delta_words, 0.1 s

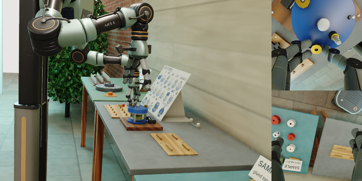R 17 170 1106, 3 100 0, -47 1 88, 126, tips 0 -75 146, 12 74 147, -12 74 147. L 8 391 1812, 0 100 0, -54 0 -84, 19, tips 0 19 145, 12 -18 147, -12 -17 146. Base. Camera 519, 1 18 98, 100 -7 0

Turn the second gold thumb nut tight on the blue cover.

R right 0t500500500i500500500m500500500 L near 1 ccw 8 close 9t500496500i500504500m500504500 B500500500
